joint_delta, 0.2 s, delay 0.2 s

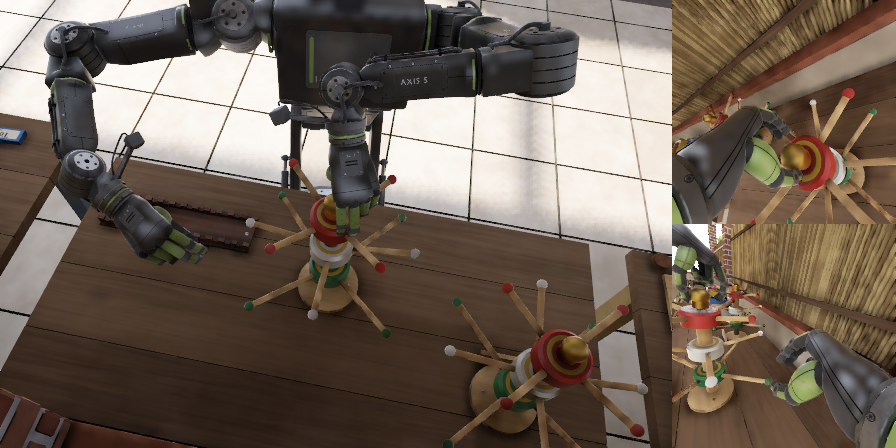R joints 54 80 -58 102 143 -42 -37, 459 -266 271, 1 63 -78, 78 48 40, 30, tips 15 24 124, 23 69 126, 7 69 125, -10 40 66, -21 39 59. L joints 122 13 -101 112 83 -89 109, 420 -5 338, 0 2 -100, -98 -21 -1, 58, tips 16 -5 124, 24 -78 125, 6 -78 125, -10 -40 66, -21 -40 59. Torso joints 427. Base. Camera 894 -44 1073, -52 3 -85, -2 100 5

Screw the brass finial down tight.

R499500500498502499498500t500501499i500500500m500499500r500500500l500500500 L491496488460493495496480t500479499i500500500m500500500l500500500 B500500500
